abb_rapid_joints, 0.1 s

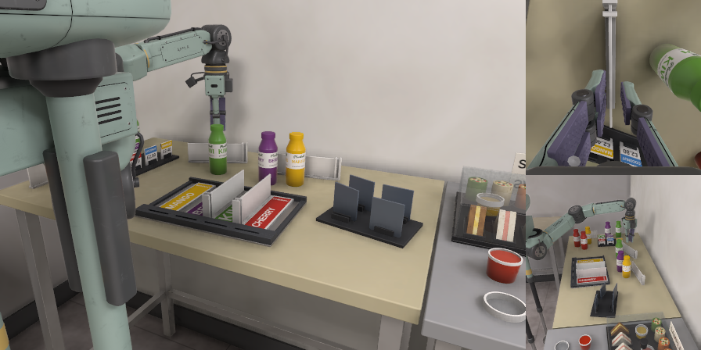R joints -48 110 88 63 -108 -101 48, 822 157 964, -1 -1 -100, -91 -42 1, 16. Torso joints 592. Base. Camera -177 -479 1241, 84 41 -34, 44 -90 1
MoveAbsJ [-48.1,110.2,88.4,63.0,-108.0,-100.9,48.1], vmax, fine, tool0;
g_MoveTo 16.0;
Set_torso [591.7];
Set_base [0.0,0.0,0.0];

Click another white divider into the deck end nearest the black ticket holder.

MoveAbsJ [-48.7,109.4,88.9,64.6,-107.4,-99.3,47.5], vmax, fine, tool0;
Set_torso [593.1];
